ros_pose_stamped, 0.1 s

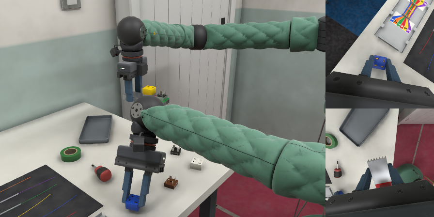R 858 -185 155, 0 0 -100, -64 -77 0, 44. L 910 172 31, 26 44 -86, 85 -52 0, 31. Camera 963 734 516, -20 -89 -41, -98 22 0
right_pose: {position: {x: 0.8577, y: -0.1853, z: 0.1550}, orientation: {x: 0.940, y: -0.341, z: 0.001, w: 0.000}}
right_gripper: {position: 0.0436}
left_pose: {position: {x: 0.9104, y: 0.1722, z: 0.0313}, orientation: {x: -0.841, y: -0.473, z: -0.230, w: 0.130}}
left_gripper: {position: 0.0315}

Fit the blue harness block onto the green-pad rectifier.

right_pose: {position: {x: 0.8573, y: -0.1854, z: 0.1559}, orientation: {x: 0.940, y: -0.341, z: -0.001, w: 0.000}}
right_gripper: {position: 0.0336}
left_pose: {position: {x: 0.9066, y: 0.1650, z: 0.0647}, orientation: {x: -0.851, y: -0.454, z: -0.232, w: 0.126}}
left_gripper: {position: 0.0215}
